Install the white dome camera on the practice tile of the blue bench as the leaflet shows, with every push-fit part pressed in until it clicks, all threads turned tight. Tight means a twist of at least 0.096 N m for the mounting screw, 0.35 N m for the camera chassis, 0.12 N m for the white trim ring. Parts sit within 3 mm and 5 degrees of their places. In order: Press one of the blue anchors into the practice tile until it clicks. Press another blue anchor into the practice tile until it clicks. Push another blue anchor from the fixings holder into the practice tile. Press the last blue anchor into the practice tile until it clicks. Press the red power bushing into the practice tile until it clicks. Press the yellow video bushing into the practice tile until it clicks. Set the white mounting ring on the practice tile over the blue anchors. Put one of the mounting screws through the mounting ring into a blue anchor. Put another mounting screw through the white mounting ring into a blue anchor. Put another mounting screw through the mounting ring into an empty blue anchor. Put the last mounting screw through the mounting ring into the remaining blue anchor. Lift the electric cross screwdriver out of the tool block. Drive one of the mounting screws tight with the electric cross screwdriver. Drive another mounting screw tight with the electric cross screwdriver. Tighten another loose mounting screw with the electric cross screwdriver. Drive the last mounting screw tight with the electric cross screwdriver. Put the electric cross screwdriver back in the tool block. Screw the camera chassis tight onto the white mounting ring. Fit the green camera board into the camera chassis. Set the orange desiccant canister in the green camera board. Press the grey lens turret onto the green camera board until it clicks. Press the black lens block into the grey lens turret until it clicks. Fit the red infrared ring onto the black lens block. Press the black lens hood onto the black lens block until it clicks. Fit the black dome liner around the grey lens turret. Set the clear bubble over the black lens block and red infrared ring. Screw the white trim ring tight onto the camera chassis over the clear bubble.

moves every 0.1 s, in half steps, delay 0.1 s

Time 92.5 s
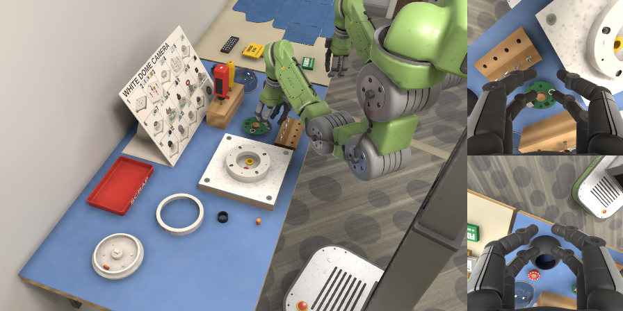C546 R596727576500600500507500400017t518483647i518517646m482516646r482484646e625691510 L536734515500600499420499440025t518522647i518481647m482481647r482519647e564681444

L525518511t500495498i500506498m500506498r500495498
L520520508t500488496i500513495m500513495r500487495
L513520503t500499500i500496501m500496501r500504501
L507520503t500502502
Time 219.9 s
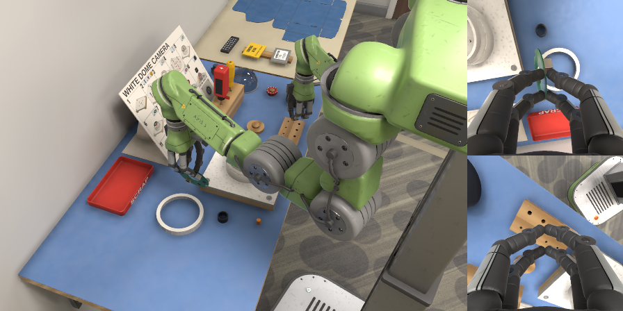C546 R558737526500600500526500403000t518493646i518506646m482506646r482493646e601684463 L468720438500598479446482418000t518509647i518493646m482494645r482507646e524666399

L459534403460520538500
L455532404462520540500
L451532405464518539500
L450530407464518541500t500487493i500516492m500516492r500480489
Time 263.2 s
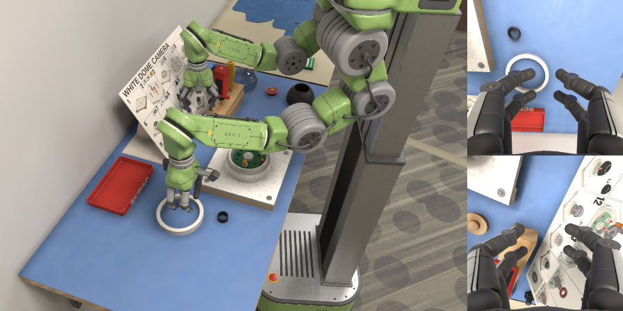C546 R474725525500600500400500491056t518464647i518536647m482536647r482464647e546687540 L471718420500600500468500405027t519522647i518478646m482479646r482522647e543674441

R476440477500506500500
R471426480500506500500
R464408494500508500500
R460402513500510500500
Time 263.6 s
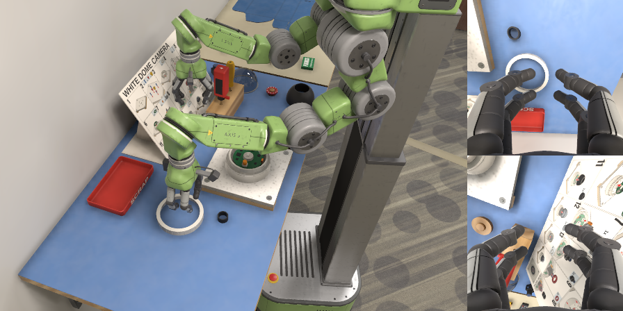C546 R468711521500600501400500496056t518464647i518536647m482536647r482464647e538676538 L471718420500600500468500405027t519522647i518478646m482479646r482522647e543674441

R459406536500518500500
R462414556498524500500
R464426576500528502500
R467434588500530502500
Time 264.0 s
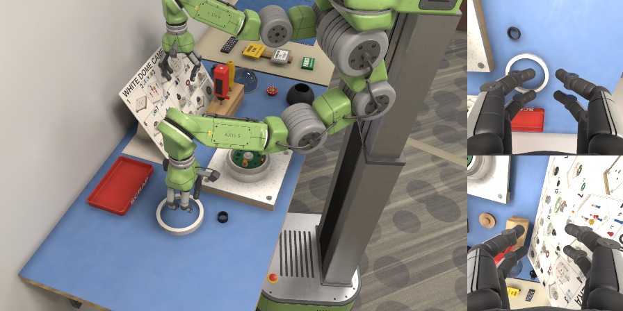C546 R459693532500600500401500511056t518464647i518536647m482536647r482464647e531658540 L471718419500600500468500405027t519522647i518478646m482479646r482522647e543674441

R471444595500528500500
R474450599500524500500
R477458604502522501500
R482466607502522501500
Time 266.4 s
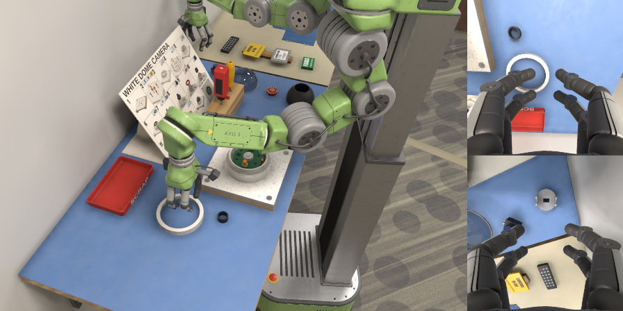C546 R465734624501600499423501564056t518464647i518536647m482536647r482464647e526669577 L471718420500600500468500405027t519522647i518478646m482479646r482522647e543674441

R480560474
R491548488
R499528494
hold
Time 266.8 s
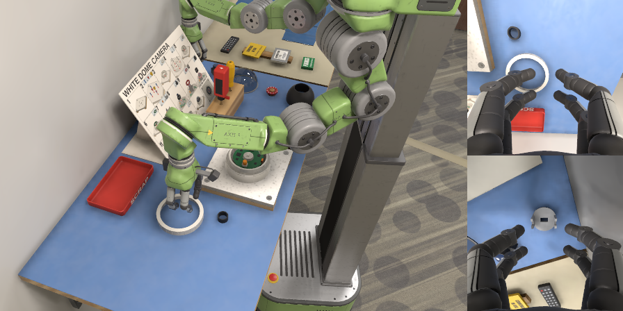C546 R462744621501600500424501565056t518464647i518536647m482536647r482464647e524673576 L471718420500600500468500405027t519522647i518478646m482479646r482522647e543674441

hold
hold
hold
R500498498
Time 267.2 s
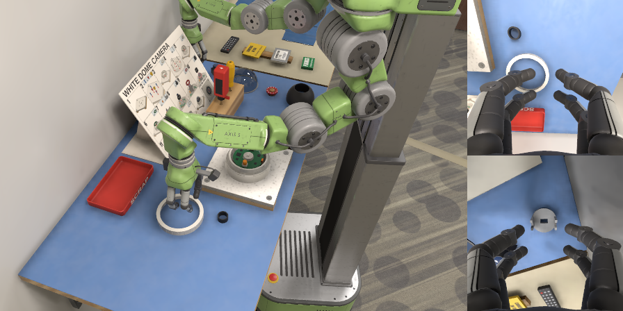C546 R462745620500600500424500565056t518464647i518536647m482536647r482464647e524673576 L471718420500600500468500405027t519522647i518478646m482479646r482522647e543674441

R502506500
R506522499500502500500e500498502
R508534498
R506534499
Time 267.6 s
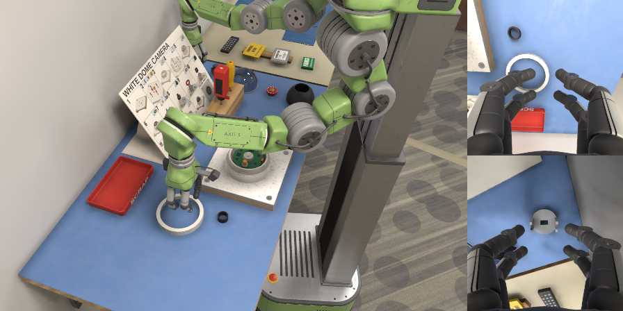C546 R462749620500600500425500566056t518464647i518536647m482536647r482464647e524673576 L471717420500600500468500405027t519522647i518478646m482479646r482522647e543673441

R504524499500500502500
R502510500
hold
hold
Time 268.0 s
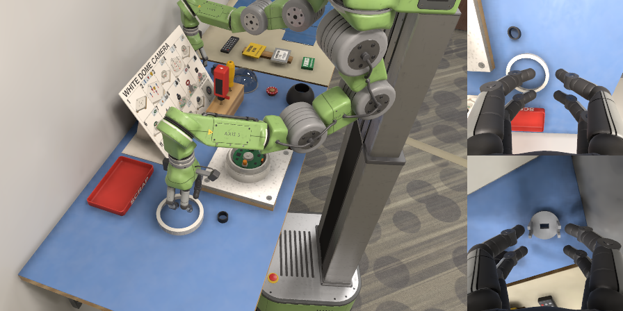C546 R462752620500600500425500566056t518464647i518536647m482536647r482464647e524674576 L471718420500600500468500405027t519522647i518478646m482479646r482522647e543673441

hold
hold
hold
R501496496
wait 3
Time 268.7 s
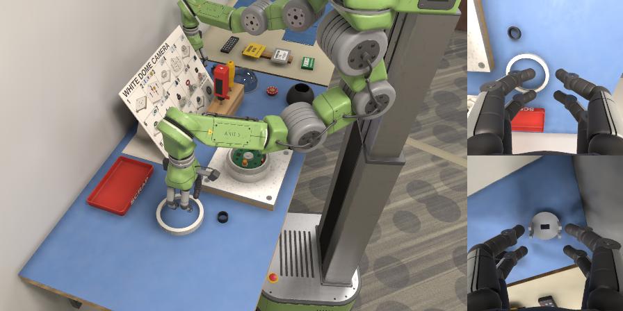C546 R462752620500600500425500566056t518464647i518536647m482536647r482464647e524674576 L471718420500600500468500405027t519522647i518478646m482479646r482522647e543673441

R504498501
R505498503
hold
hold
hold
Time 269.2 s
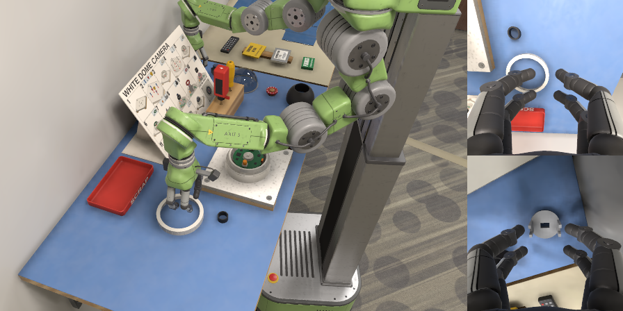C546 R463752621500600500425500566056t518464647i518536647m482536647r482464647e525674576 L471718420500600500468500405027t519522647i518478646m482479646r482522647e543673441

Rt500505500i500495500m500495500r500505500
hold
Rt500505500i500494500m500495500r500505500
Rt500505500i500494500m500495500r500505500
Rt500505500i500494500m500494500r500505500
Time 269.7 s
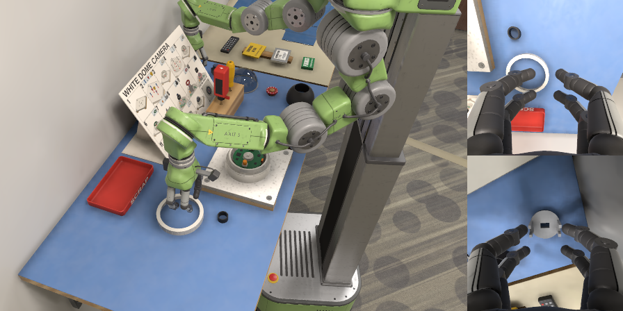C546 R462752621500600500425500566043t518470647i518530647m482530647r482470647e525674576 L471718420500600500468500405027t519522647i518478646m482479646r482522647e543673441

Rt500505500i500494500m500494500r500505500
Rt500501500i500499500m500494500r500505500
Ri500499499m500494500r500505500
Rm500494500r500505500
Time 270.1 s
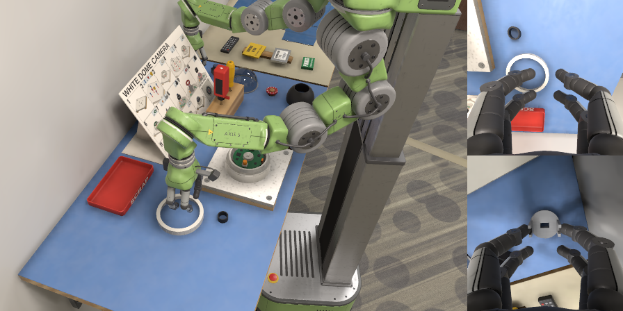C546 R463752621500600500425500566042t518471647i518529647m482524647r482475647e525674576 L471718420500600500468500405027t519522647i518478646m482479646r482522647e543673441

Rm500494500r500505500
Rm500494500r500505500
Ri500499500m500494500r500505500
Rm500494500r500505500
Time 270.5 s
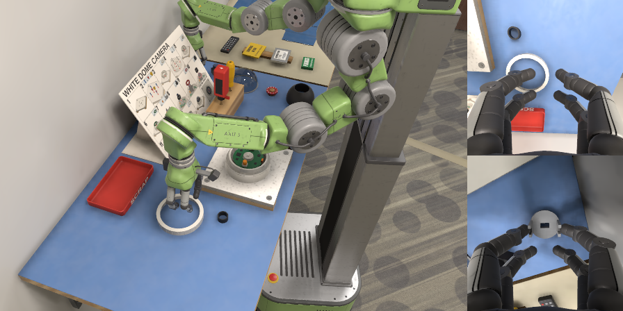C546 R463752621500600500425500566042t518471647i518529647m482518647r482480647e524674576 L471718420500600500468500405027t519522647i518478646m482479646r482522647e543673441

Rm500494500r500505500
Ri500499500m500494500r500505500
Rm500494500r500505500
Rm500494500r500505500
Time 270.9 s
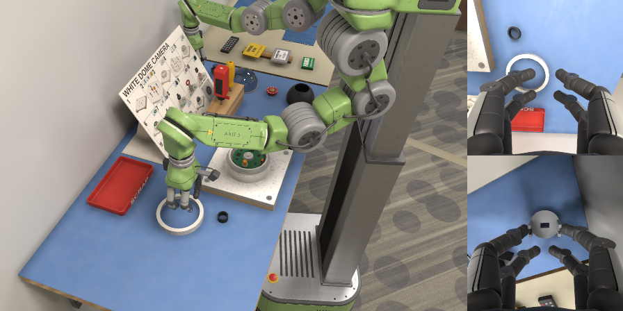C546 R463752621500600500425500566042t518471647i518529647m482511647r482486647e524674576 L471718420500600500468500405027t519522647i518478646m482479646r482522647e543673441

Rm500494500r500506500
Rm500495500r500506500
Rr500506500
Ri500498499m500498499r500502499
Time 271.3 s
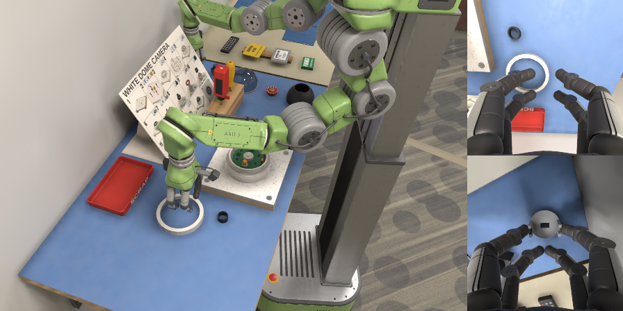C546 R462752621500600500425500566042t518471647i518529647m482506648r482492647e524674576 L471718420500600500468500405027t519522647i518478646m482479646r482522647e543673441

Rt500513497i500482495m500483491r500516492
Rt500520493i500472490m500474484r500525485
Rt500516495i500478493m500479488r500520489
R506488499t500516495i500477493m500478488r500521489
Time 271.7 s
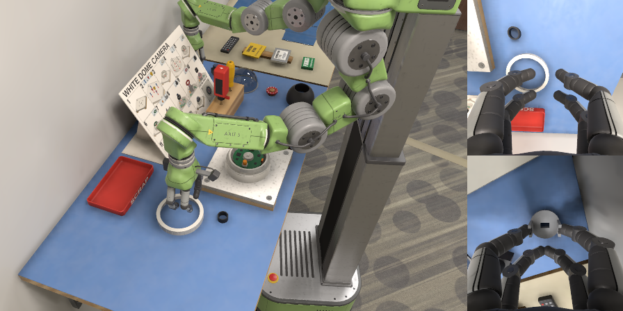C546 R462752621500600500425500566038t518474646i518527646m482504646r482493646e525674576 L471718420500600500468500405027t519522647i518478646m482479646r482522647e543673441

R512468497t500516495
R526446496500494498500
R544432494500484498500t500518494i500474491m500476486r500523487
R564420491500474500500t500521493i500470489m500472483r500527484
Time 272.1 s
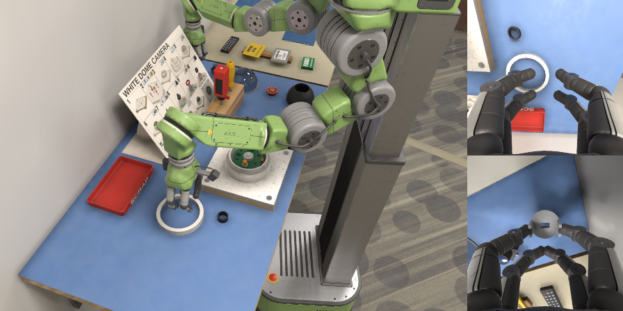C546 R467743620500600500422500562038t518474646i518527646m482504646r482493646e529674574 L471718420500600500468500405027t519522647i518478646m482479646r482522647e543673441

R578408490500462500500t500524491i500466486m500469479r500531481
R583400485498454499500t500527489i500462483m500466475r500534477
R579396476497452497500t500529487i500458479m500463471r500537473
R559400453499450496500t500531486i500456477m500461469r500539471
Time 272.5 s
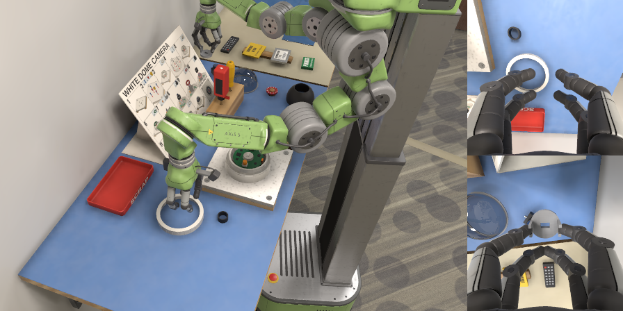C546 R483723617499600500407499536036t518474646i518527646m482503646r482494646e542671567 L471717420500600500468500405027t519522647i518478646m482479646r482522647e543673441

R530406427499444496500
R499420406499438496500e514464462
R471438392497436497500e497478468
R449454387498436499500e482486474
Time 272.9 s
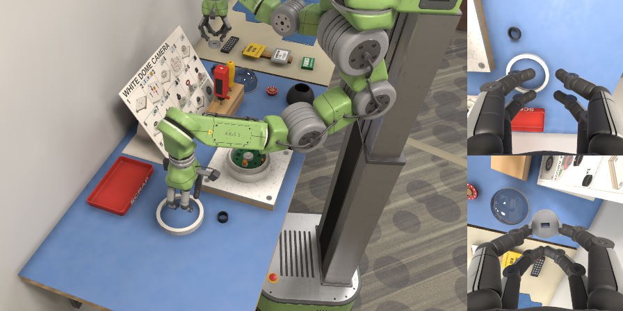C546 R484706599499600501400499495036t518475646i518527646m482503646r482494646e546665559 L471718420500600500468500405027t519522647i518478646m482479646r482522647e543673441

R437466387498442499500e470482476
R434474386498446499500e464484478
R436478384498446499500
R445484379498444500500
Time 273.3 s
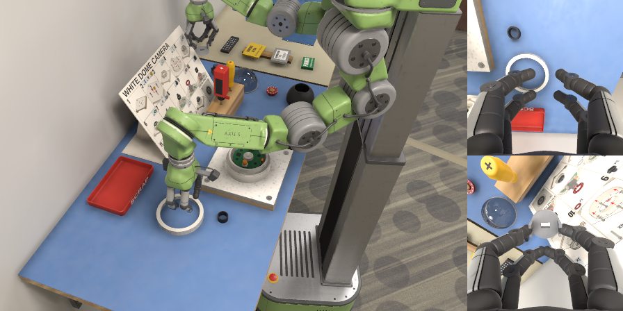C546 R471700576501600500410501456036t518475646i518527646m482503646r482494646e540662554 L471718420500600500468500405027t519522647i518478646m482479646r482522647e543673441

R454484375498440500500
R472490371498448500500
R491494366498464500500
R517502369498480500500
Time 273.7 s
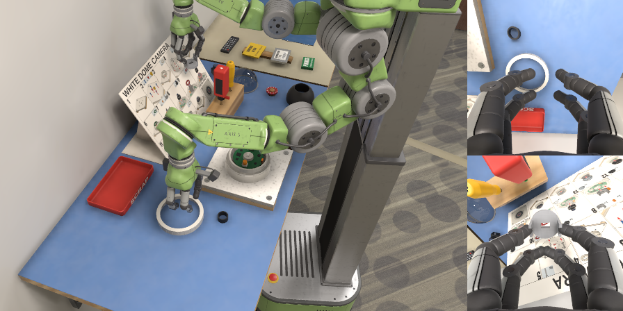C546 R464698550501600501431501428036t518475646i518527646m482503646r482494646e537660546 L471718420500600500468500405027t519522647i518478646m482479646r482522647e543673441

R541508375498486500500
R559516384498488500500
R573520389498490500500
R580526393498490500500
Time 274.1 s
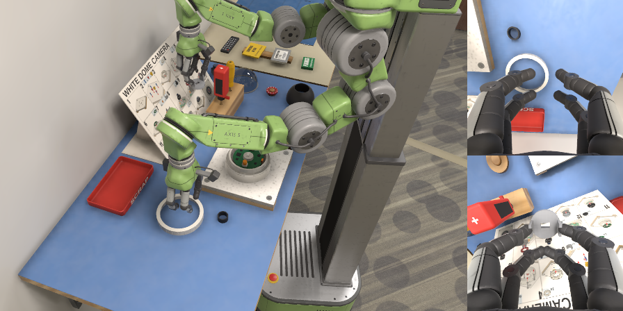C546 R476701522500600501438500421036t518475646i518527646m482503646r482494646e545664540 L471718420500600500468500405027t519522647i518478646m482479646r482522647e543673441

R583532397498488499500
R582538401498484499500e545528492
R580544403498480499500e540524495
R581550405500476498500e534528496 Le498500500
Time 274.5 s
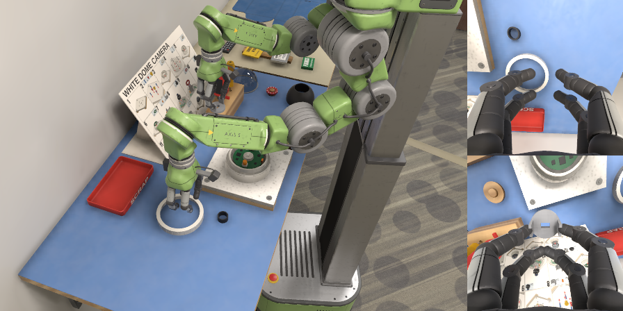C546 R490708504499600500447500415036t518475646i518527646m482503646r482494646e555670538 L471718420500600500468500405027t519522647i518478646m482479646r482522647e543673441

R582554409500474498500
R575554417498474499500e522526497
R566552429498476499500
R549546447498482499500
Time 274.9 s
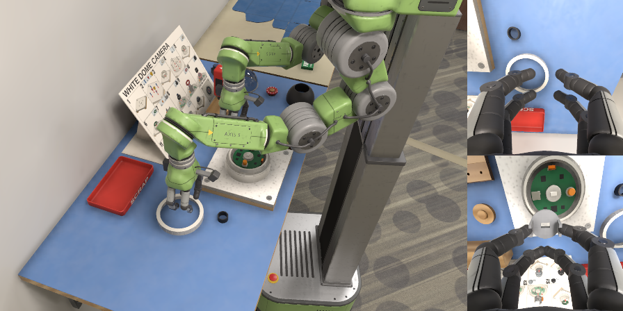C546 R505719486500600501463501407036t518475646i518527646m482503646r482494646e560676537 L471718420500600500468500405027t519522647i518478646m482479646r482522647e543673441

R530536468
R517526484
R509514494
R507508496t500524490i500463483m500467476r500533478
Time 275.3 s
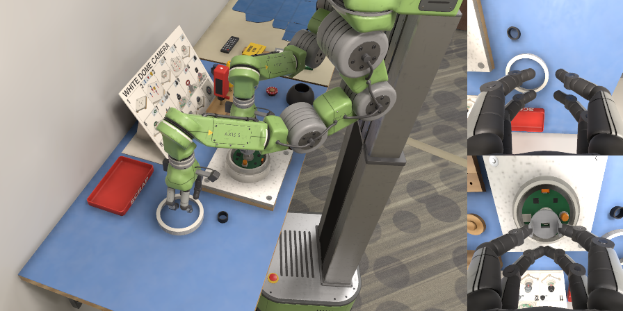C546 R509725481501600500466500406036t518475646i518527646m482503646r482494646e560679536 L471718420500600500468500405027t519522647i518478646m482479646r482522647e543673441

Rt500518494i500472489m500474484r500525485
R504502501t500513496i500478493m500480489r500519490
hold
hold
hold
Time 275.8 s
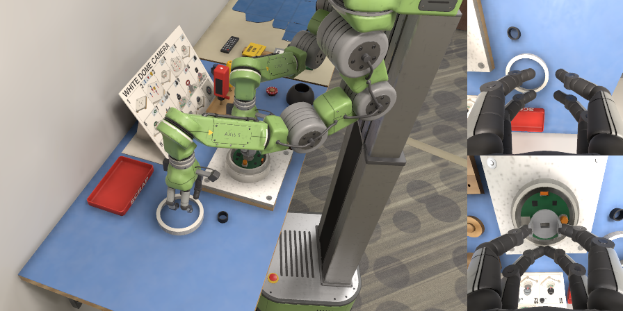C546 R510726481501600500466500406037t518474646i518527646m482503646r482493646e560680536 L471718420500600500468500405027t519522647i518478646m482479646r482522647e543673441

hold
hold
R503500503
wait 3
R500504500
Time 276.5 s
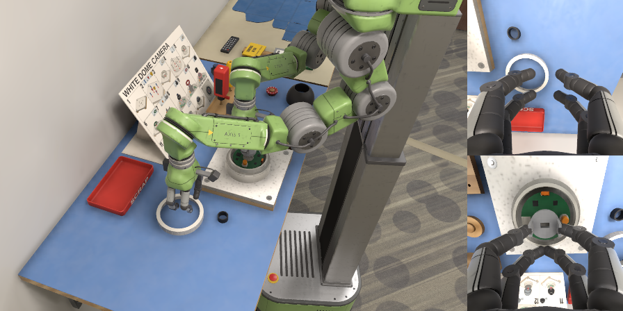C546 R510726481501600500466500406037t518474646i518527646m482503646r482493646e561680537 L471718420500600500468500405027t519522647i518478646m482479646r482522647e543673441

R500508500
R502512500
R504514499500502502500
R502514501
